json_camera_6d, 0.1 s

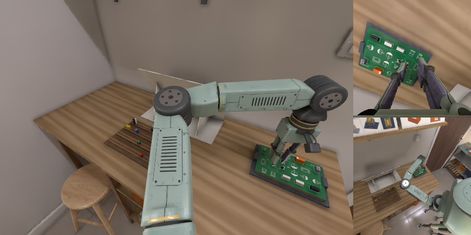R 354 132 529, 1 78 63, -100 -4 7, 27. Base. Camera 540, 0 -78 -62
{"arm": {"position": [0.354, 0.132, 0.529], "rotation": [-0.079, 0.626, -0.776, -0.997, -0.039, 0.070], "gripper": 0.027}, "base": [0.000, 0.000, 0.000]}

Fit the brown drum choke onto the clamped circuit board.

{"arm": {"position": [0.299, 0.127, 0.537], "rotation": [0.069, 0.619, -0.782, -0.998, 0.047, -0.052], "gripper": 0.027}, "base": [0.000, 0.000, 0.000]}
